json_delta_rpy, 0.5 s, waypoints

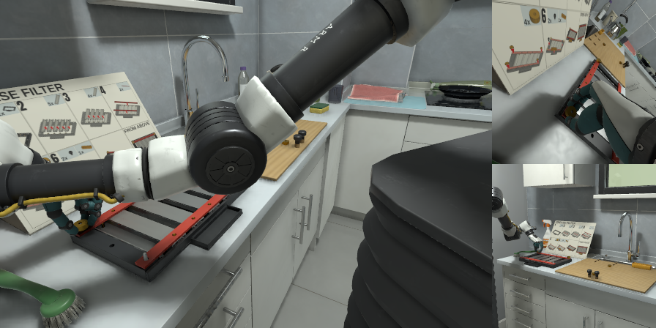R 483 -468 44, 0 0 -100, -67 -74 0, 17, tips 15 31 124, 24 64 125, 6 62 125, -10 43 56, -22 42 51. Base. Camera 359 48 359, -36 -83 -43, -92 40 -2

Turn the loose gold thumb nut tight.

{"arm": {"position": {"x": 0.0, "y": -1.8, "z": 0.2}, "rotation": {"roll": 0.0, "pitch": -0.3, "yaw": 41.7}, "grip": 0.28, "thumb": {"thumb_x": -0.1, "thumb_y": -5.3, "thumb_z": 0.4}, "index": {"index_x": 0.3, "index_y": 4.9, "index_z": 0.3}, "middle": {"middle_x": -0.1, "middle_y": 4.1, "middle_z": 0.3}, "ring": {"ring_x": -0.1, "ring_y": 0.2, "ring_z": -0.1}, "little": {"little_x": 0.8, "little_y": -0.8, "little_z": 0.7}}}
